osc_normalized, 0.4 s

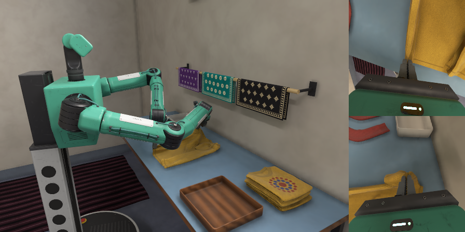R 712 126 110, 4 65 -76, 93 25 26, 4. L 418 31 58, -8 28 -96, 24 -93 -29, 3. Base. Camera 278 -1190 637, 20 93 -31, 98 -22 -3

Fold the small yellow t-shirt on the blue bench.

[0.059, -0.109, -0.023, 0.366, 0.179, -0.005, 0.98, 0.032, -0.159, -0.021, 0.253, 0.074, -0.013, 1.00, 0.000, 0.000, 0.000]
